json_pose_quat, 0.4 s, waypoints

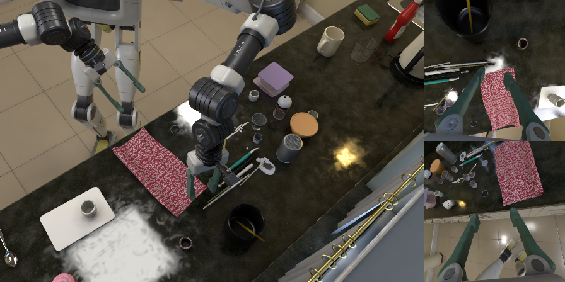R 356 204 110, 21 62 -75, 75 -60 -29, 76. L 640 463 113, 20 1 -98, 51 -86 10, 48. Camera 1053 414 1065, -52 6 -85, -8 99 12
{"right": {"position": [0.356, 0.204, 0.110], "rotation": [0.265, -0.864, -0.361, -0.230], "gripper": 0.076}, "left": {"position": [0.640, 0.463, 0.113], "rotation": [0.024, 0.958, 0.268, 0.096], "gripper": 0.048}}

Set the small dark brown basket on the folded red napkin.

{"right": {"position": [0.327, 0.159, 0.118], "rotation": [0.268, -0.862, -0.361, -0.233], "gripper": 0.098}, "left": {"position": [0.724, 0.441, 0.112], "rotation": [-0.016, 0.969, 0.165, 0.184], "gripper": 0.055}}
